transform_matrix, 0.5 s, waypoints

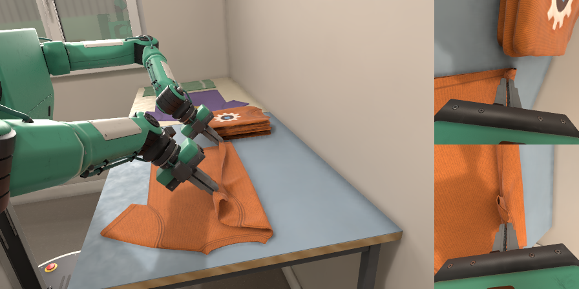R 551 -292 54, 66 -4 -75, 75 -5 66, 3. L 639 27 35, 65 -5 -75, 75 -5 66, 4. Base. Camera 461 -898 428, 17 90 -40, 97 -22 -9
right matrix: 0.067 0.751 0.657 0.551 0.998 -0.050 -0.045 -0.292 -0.001 0.659 -0.752 0.054; gripper: 0.003
left matrix: 0.070 0.753 0.654 0.639 0.998 -0.052 -0.048 0.027 -0.002 0.656 -0.755 0.035; gripper: 0.004
base: 0.000 0.000 0.000

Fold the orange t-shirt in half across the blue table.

right matrix: 0.068 0.714 0.697 0.542 0.998 -0.050 -0.045 -0.292 0.003 0.699 -0.715 0.034; gripper: 0.004
left matrix: 0.071 0.717 0.693 0.635 0.998 -0.050 -0.050 0.028 -0.001 0.695 -0.719 0.028; gripper: 0.003
